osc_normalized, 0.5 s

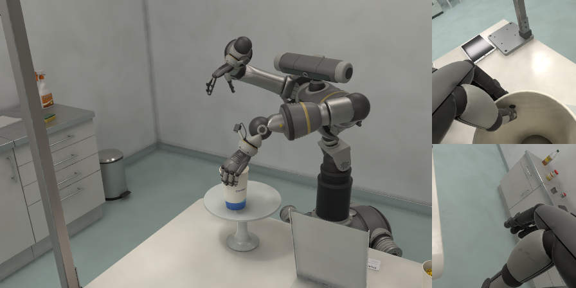R 576 14 473, 0 0 -100, 100 0 0, 81, tips 13 -10 103, 18 89 104, 3 90 105, -11 90 102, -24 88 86. L 662 462 306, 13 -33 -93, -80 -59 9, 0, tips 13 -33 104, 17 -44 106, 4 -43 105, -11 -39 103, -23 -40 92. Camera 919 1627 930, -18 -91 -38, -98 20 -4

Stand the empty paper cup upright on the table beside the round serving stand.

[0.000, 0.000, 0.000, 0.000, 0.000, 0.000, -1.00, 0.000, 0.000, 0.000, 0.000, 0.000, 0.000, 0.000, 0.000, 0.000, 0.000, 0.000, 0.000, 0.000, 0.000, 0.000, -0.478, 0.037, 0.260, 0.002, -0.002, -0.011, 0.99, 0.000, 0.000, 0.000, 0.000, 0.000, 0.000, 0.000, 0.000, 0.000, 0.000, 0.000, 0.000, 0.000, 0.000, 0.000]
